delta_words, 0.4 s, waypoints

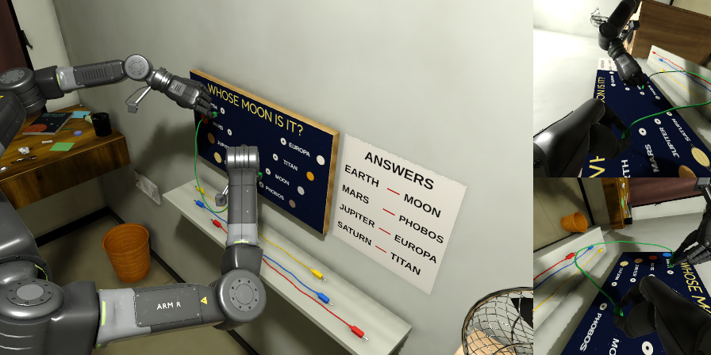R -31 637 937, 51 71 49, -69 0 73, 2, tips 15 35 124, 16 59 125, 7 45 63, -11 43 56, -22 42 51. L -163 519 1077, 58 70 41, -68 14 72, 1, tips 13 -35 125, 16 -58 126, 7 -45 63, -10 -42 56, -22 -41 51. Base. Camera 1695, 0 57 82, 100 0 0

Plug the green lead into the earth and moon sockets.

R right 2 away 1 tipnear 1 tipleft 1 close 2t501507498i501494498m500500500r501500500l500500500 L up 1 away 1 tipleft 1 close 1t504481493i503517493m500500501r500500500l500500500 B500500500
